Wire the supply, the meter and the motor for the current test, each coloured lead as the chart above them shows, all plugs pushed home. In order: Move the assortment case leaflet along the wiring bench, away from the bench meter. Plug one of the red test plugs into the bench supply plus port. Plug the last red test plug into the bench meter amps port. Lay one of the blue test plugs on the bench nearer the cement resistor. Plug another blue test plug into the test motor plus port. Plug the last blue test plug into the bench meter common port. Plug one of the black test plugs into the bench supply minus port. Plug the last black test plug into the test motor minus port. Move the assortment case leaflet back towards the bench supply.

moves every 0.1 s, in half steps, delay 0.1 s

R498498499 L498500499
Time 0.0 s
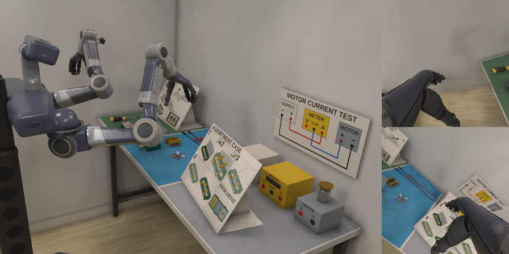C521 R492602589500600500581500559096t515488623i521606624m504606625r487607622l472604602e468613528 L359605704507600501578495437096t515512623i521394624m504394625r487393622l472396602e401603634

R497496501 L498496499
R496488500e501490503 L497488501e500490500
R496478500e500480500 L496478500e500480500
R497468498e500470500 L497470498e502472501
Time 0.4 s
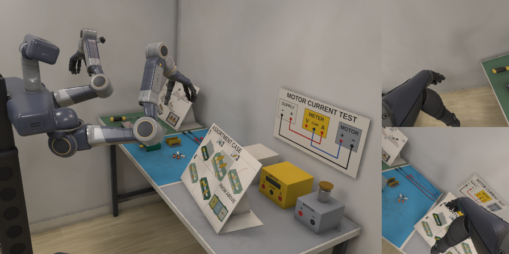C521 R492600589500600500581500559096t515488623i521606624m504606625r487607622l472604602e468611528 L359602704507600501578495437096t515512623i521394624m504394625r487393622l472396602e401600634

R498460499e502462501 L497462498e502464501
R498452499e501456503 L496454500e499456502
R497446501e499450506 L497448501e498452503
R497448501e500452504 L498450499e498454503
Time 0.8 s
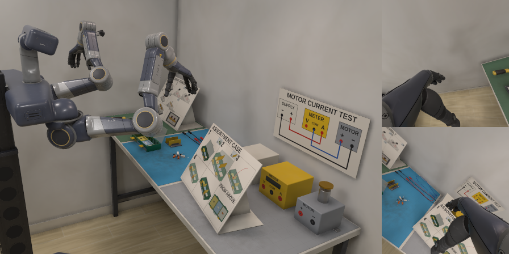C521 R493589589500600500581500559096t515488623i521606624m504606625r487607622l472604602e468601528 L359592704507600501578495437096t515512623i521394624m504394625r487393622l472396602e401590634

R496456500e500458500 L497456498e499458502
R497460498e500462500 L498460499e499462502
R498462499e501464503 L498462499e499464502
R498464499e501464503 L497464501e501466503
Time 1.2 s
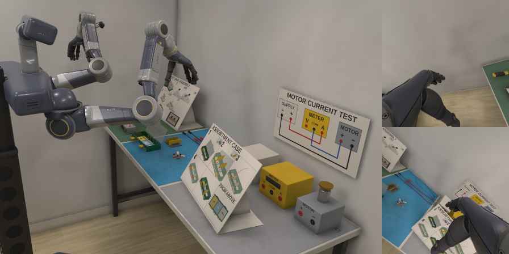C521 R493580589500600500581500559096t515488623i521606624m504606625r487607622l472604602e467591528 L359583704507600501578495437096t515512623i521394624m504394625r487393622l472396602e401581634

R497460501e500462500 L496460500e501462503
R496456500e499458502 L496458500e500460500
R497462498e502464501 L497464498e500464500
R497462498e502466501 L498464499e502464501
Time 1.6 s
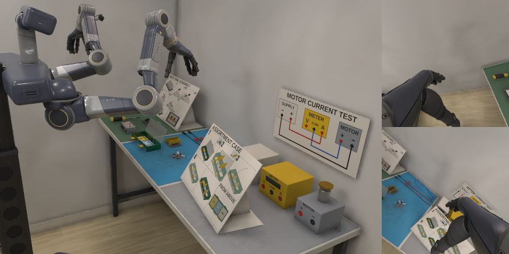C521 R492571589500600500581500559096t515488623i521606624m504606625r487607622l472604602e468583528 L359574704507600501578495437096t515512623i521394624m504394625r487393622l472396602e401572634

R498460499e502460501 L498460499e502460501
R497456501e499456502 L497456501e499458502
R497460501e499462502 L497460501e499462502
R496464500e501466503 L496466500e502466501
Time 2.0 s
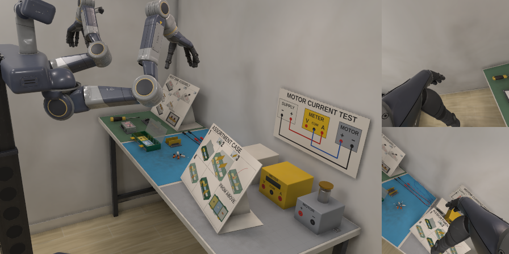C521 R493562589500600500581500559096t515488623i521606624m504606625r487607622l472604602e467574528 L359565704507600501578495437096t515512623i521394624m504394625r487393622l472396602e401563634

R496460500e501462503 L497460498e502462501
R498456499e499458502 L498456499e500458500
R498458499e499460502 L498460499e500462500
R497462498e500464500 L497464498e502466501
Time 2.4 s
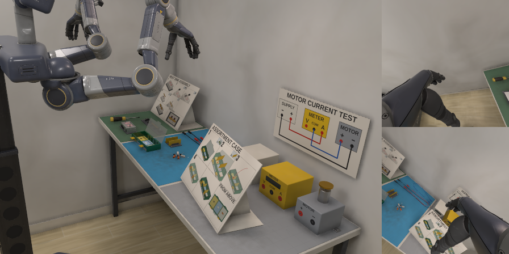C521 R493553589500600500581500559096t515488623i521606624m504606625r487607622l472604602e468565528 L359556704507600501578495437096t515512623i521394624m504394625r487393622l472396602e401554634

R496464500e502466501 L496466500e502466501
R497470501e503470499 L497470501e503468499
R497478501e501478498 L498478499e504476498
R497486498 L497488498
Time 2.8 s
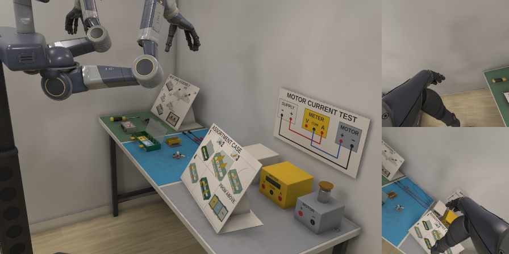C521 R493547589500600500581500559096t515488623i521606624m504606625r487607622l472604602e468558528 L359550704507600501578495437096t515512623i521394624m504394625r487393622l472396602e401547634

R497494498
hold
hold
hold
Le501508510
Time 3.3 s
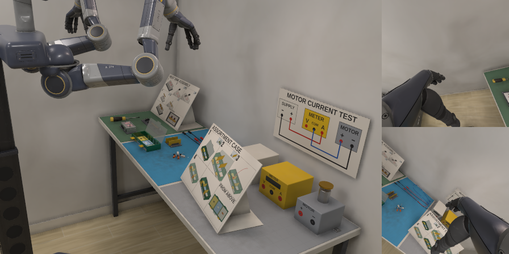C521 R493547589500600500581500559096t515488623i521606624m504606625r487607622l472604602e468558528 L359550704507600501578495437096t515512623i521394624m504394625r487393622l472396602e401547634

Le501524529
Le499536539
Le496534540
hold
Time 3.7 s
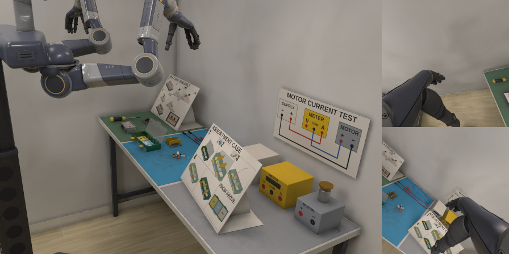C521 R493547589500600500581500559096t515488623i521606624m504606625r487607622l472604602e468558528 L359549704507600501578495437096t515512623i521394624m504394625r487393622l472396602e401553641

hold
hold
hold
B501496500
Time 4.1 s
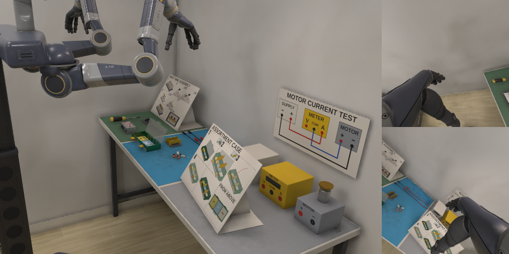C521 R492546589500600500581500559096t515488623i521606624m504606625r487607622l472604602e468558528 L359549704507600501578495437096t515512623i521394624m504394625r487393622l472396602e401554641

B505486499
L501498498 B509473497
B513462496
B515453495
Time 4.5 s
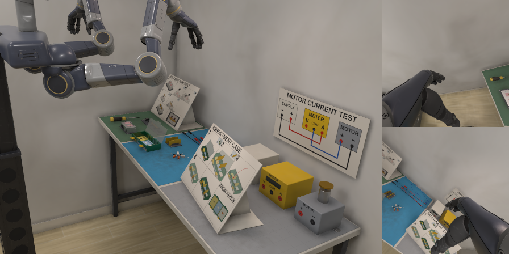C521 R500546583500600499581500558096t515488623i521606624m504606625r487607622l472604602e477558520 L368550699508600500577494437096t515512623i521394624m504394625r487393622l472396602e411554634

B517447495
B518446495
B517448495
B515454496
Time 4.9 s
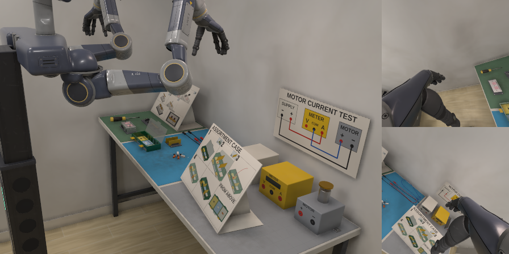C521 R523547563499600500582500557096t515488623i521606624m504606625r487607622l472604602e496558503 L393549682507600501576495435096t515512623i521394624m504394625r487393622l472396602e432554619

B512463497
B509474497
B504487498
hold
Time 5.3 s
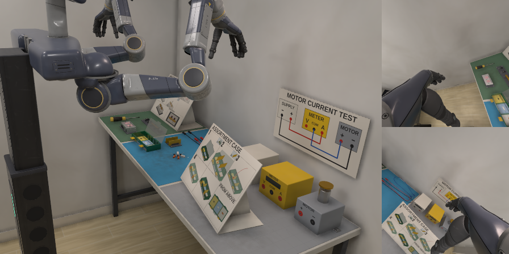C521 R534547554499600500583500556096t515488623i521606624m504606625r487607622l472604602e506557495 L405549674507600501576496435096t515512623i521394624m504394625r487393622l472396602e443553611

hold
hold
hold
hold
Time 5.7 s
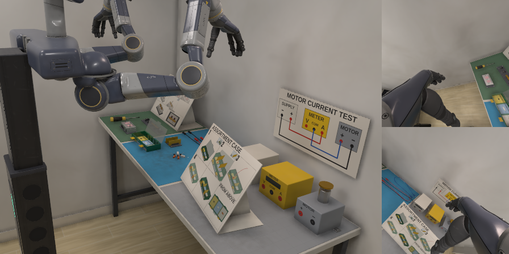C521 R531546556500600500583500556096t515488623i521606624m504606625r487607622l472604602e506557495 L402550675508600501576495435096t515512623i521394624m504394625r487393622l472396602e443554611

hold
hold
hold
hold
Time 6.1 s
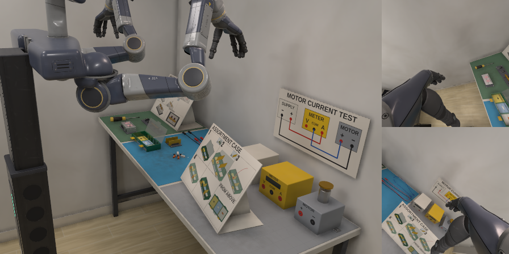C521 R533547555500600500583500556096t515488623i521606624m504606625r487607622l472604602e506558495 L404549674507600501576495435096t515512623i521394624m504394625r487393622l472396602e443554610

hold
E490507
E465525
E432548
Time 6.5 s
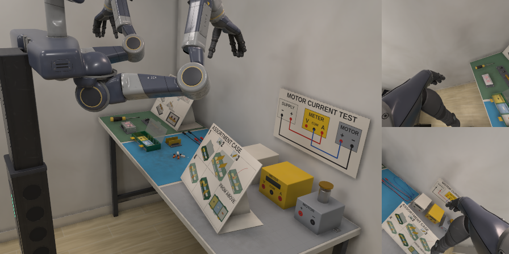C521 R532546555500600500583500556096t515488623i521606624m504606625r487607622l472604602e506557495 L403549675507600501576495435096t515512623i521394624m504394625r487393622l472396602e443554610

E402570
E383583
E381585
E396574
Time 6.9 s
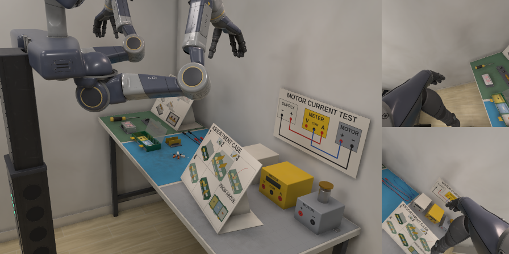C521 R533546555500600500583500556096t515488623i521606624m504606625r487607622l472604602e506557495 L403549675507600501576495435096t515512623i521394624m504394625r487393622l472396602e443554610

E427552
hold
hold
hold
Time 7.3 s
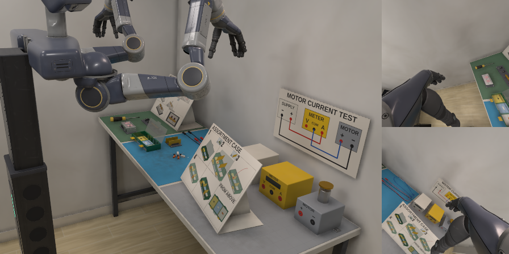C521 R533546555500600500583500556096t515488623i521606624m504606625r487607622l472604602e506557495 L403549674507600501576495435096t515512623i521394624m504394625r487393622l472396602e443554610

hold
hold
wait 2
R512530507499500502500t500508501i500492501m500492500r500492500l500494503e500512484
R530564515497502505500t500512501i500488501m500488500r500488500l500491505e499516471
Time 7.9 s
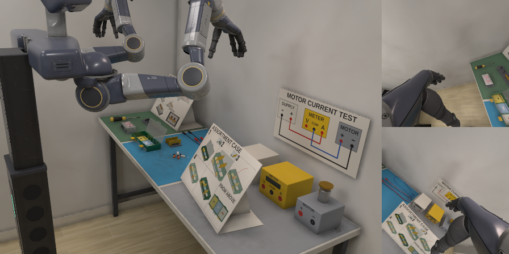C521 R534549556499600499583501556096t515490624i521603625m504604625r488605622l472603603e506558493 L403549675507600501576495435096t515512623i521394624m504394625r487393622l472396602e443553610

R541588517498502507500t500512501i500487501m500488500r500488500e499520461
R546602520498502509500t500512500i500489500m500488500r500488500l501494503e500530473
R546608522499504511500t500512500i500489500m500488500r500488500l501491503e503550495
R546610520497504511500t500512500i500490500m500488500r500488500l501490502e505558513 Le500504502
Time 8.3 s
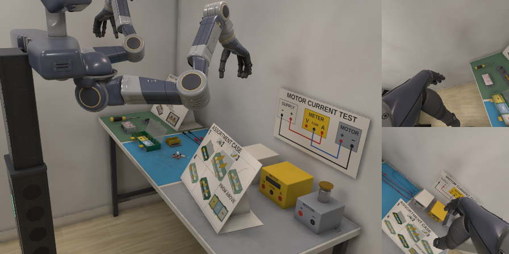C521 R544571560492600497584509554066t515506624i521587626m504588625r488588622l473592608e506565488 L403549674507600501576495435096t515512623i521394624m504394625r487393622l472396602e443554611

R542610521495502514500t500512500i500489500m500488500r500488500l500488501e506552523
R538614521494502518500t500503500i500499500m500499500r500495500e503548528
R535616518493504520500t501516498i500492499m500496499r500495500l499495498e503540536
R532616515491504523500t500502500i500496500m500496500r500497500l499502499e500536541
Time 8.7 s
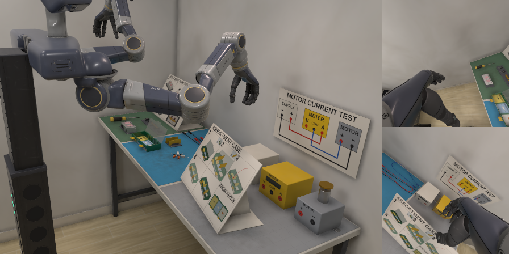C521 R553597564477597492582523552047t515517624i521579626m504580625r488578622l473579609e507576494 L403549675507600501576495435096t515512623i521394624m504394625r487393622l472396602e443554611

R525612510491502521500t500502500m500495500l500498500e500538549
R516604508492502518500t500505500i500496500m500498500
R508584506495502512500t500499500i500499500m500499500
R502558501496502507500i500501500
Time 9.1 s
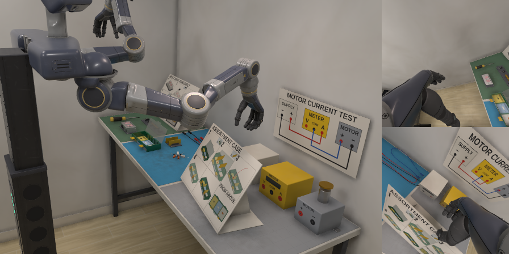C521 R557620566463592487579538548035t515523624i521572625m504575625r488575622l473577609e506584503 L403549675507600501576495435096t515512623i521394624m504394625r487393622l472396602e443554611

R500530498i500502500
hold
R496498499
hold
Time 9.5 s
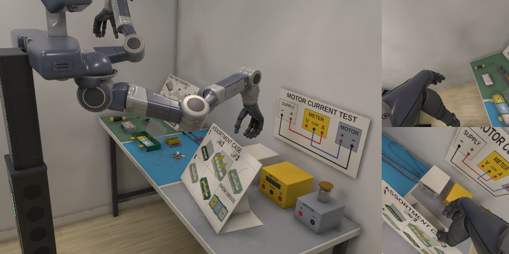C521 R558624566462591486578540548040t515519624i521574625m504575625r488575622l473577609e506585504 L403549674507600501576495435096t515512623i521394624m504394625r487393622l472396602e443554611

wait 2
R496496499
hold
R496496499
hold
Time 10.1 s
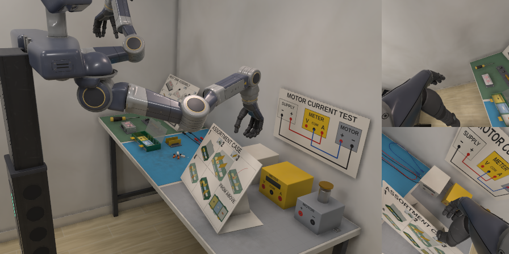C521 R557624566462591486578540548040t515519624i521574625m504575625r488575622l473577609e506585503 L403549675507600501576495435096t515512623i521394624m504394625r487393622l472396602e443554611

hold
hold
R481522497500498500500t500505500i500495500m500495500r500495500l500492500
R466544494500496500500l500491500
R465550492i500495500m500495500r500495500l500496500
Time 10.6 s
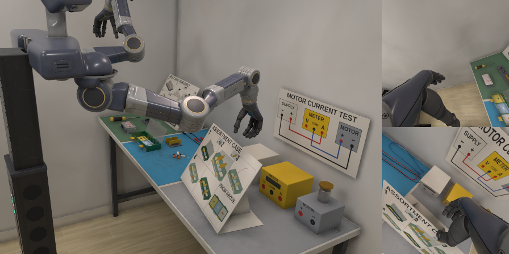C521 R555627566462591486578540549035t515522624i521572626m504572625r488572622l473573609e505590501 L403549675507600501576495435096t515512623i521394624m504394625r487393622l472396602e443554611

R471546493t500504500i500495500m500495500r500495500l500497500
R478538493i500496500m500496500r500496500
R484528496t500504500m500497500e496512491
R491514498t500506499i500496499
